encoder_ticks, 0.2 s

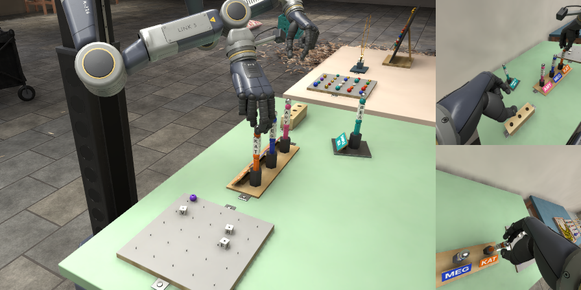R joints 18 38 -65 88 -2 -100 82, 519 -111 147, 0 0 -100, 78 -63 0, 21, tips 14 29 124, 24 65 126, 6 65 125, -10 41 65, -21 39 59. L joints 68 24 -35 95 62 -92 -30, 451 302 205, 1 -41 -91, -93 33 -15, 18, tips 15 -23 124, 15 -71 126, 6 -43 74, -10 -40 66, -21 -39 59. Torso joints 704. Base. Camera 824 -792 487, -45 76 -47, 86 51 0
2255,2484,1306,3045,2022,912,2975,21,14,29,124,24,65,126,6,65,125,-10,41,65,-21,39,59,2816,2321,1648,3126,2753,1003,1702,18,15,-23,124,15,-71,126,6,-43,74,-10,-40,66,-21,-39,59,704,0,0,2048

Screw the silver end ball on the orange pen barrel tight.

2257,2483,1304,3047,2023,915,2971,21,14,30,124,24,65,126,6,65,125,-10,40,66,-21,39,59,2816,2321,1648,3126,2753,1003,1702,18,15,-23,124,15,-70,125,6,-43,74,-10,-40,66,-21,-39,60,704,0,0,2048
